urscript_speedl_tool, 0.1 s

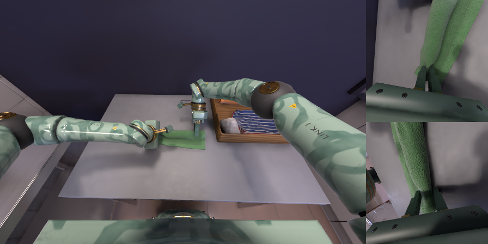R 66 514 334, -3 86 -51, 1 51 86, 30. L -111 505 317, 16 84 52, 0 52 -85, 8. Base. Head 0 52. Camera 1337, 0 79 62, 100 0 0

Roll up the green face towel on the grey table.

speedl(in_tool([0.003, -0.006, 0.002, 0.00, 0.00, 0.00]), a=5) # right
rq_move(188) # right
speedl(in_tool([0.000, 0.000, 0.000, 0.00, 0.00, 0.00]), a=5) # left
rq_move(237) # left
set_base([0.000, 0.000, 0.00])
set_head([0.00, 0.00])
